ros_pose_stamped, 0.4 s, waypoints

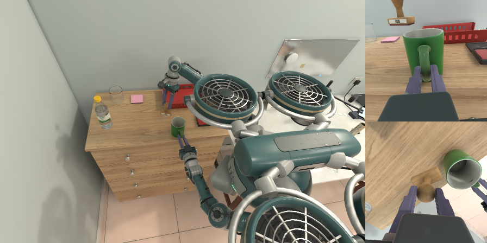R 322 -457 1121, 15 11 -98, -65 76 -2, 30. L 258 -334 995, 10 -99 -14, -99 -10 0, 14. Camera 416 238 1800, -17 -63 -75, -98 18 8
right_pose: {position: {x: 0.3222, y: -0.4569, z: 1.1211}, orientation: {x: -0.345, y: 0.934, z: 0.025, w: 0.092}}
right_gripper: {position: 0.0298}
left_pose: {position: {x: 0.2578, y: -0.3340, z: 0.9947}, orientation: {x: 0.560, y: -0.505, z: 0.488, w: 0.440}}
left_gripper: {position: 0.0137}

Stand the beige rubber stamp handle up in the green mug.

right_pose: {position: {x: 0.2640, y: -0.3985, z: 1.1198}, orientation: {x: -0.436, y: 0.895, z: 0.043, w: 0.082}}
right_gripper: {position: 0.0000}
left_pose: {position: {x: 0.2579, y: -0.3339, z: 0.9947}, orientation: {x: 0.561, y: -0.505, z: 0.488, w: 0.439}}
left_gripper: {position: 0.0001}
